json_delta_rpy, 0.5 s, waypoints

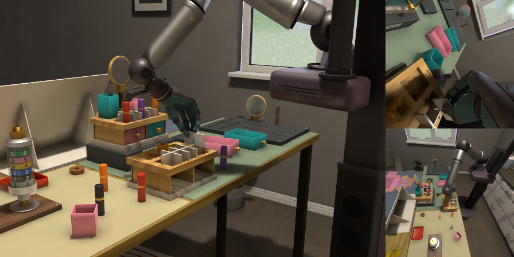R 343 291 134, -43 -16 -89, 32 -95 1, 0, tips 15 39 124, 21 54 125, 4 52 126, -12 47 121, -28 49 109. Base. Camera -599 1088 452, 73 -64 -24, -65 -76 1

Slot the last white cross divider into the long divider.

{"arm": {"position": {"x": 0.1, "y": 0.0, "z": -13.7}, "thumb": {"thumb_x": 0.3, "thumb_y": 15.4, "thumb_z": -6.0}, "index": {"index_x": -0.6, "index_y": -10.6, "index_z": -4.4}, "middle": {"middle_x": 1.0, "middle_y": -6.6, "middle_z": -3.1}, "ring": {"ring_x": 0.5, "ring_y": -0.9, "ring_z": 0.1}, "little": {"little_x": 0.2, "little_y": 0.8, "little_z": 0.0}}, "base": {"forward": 0.0, "left": -0.1, "turn_left": 0.0}}
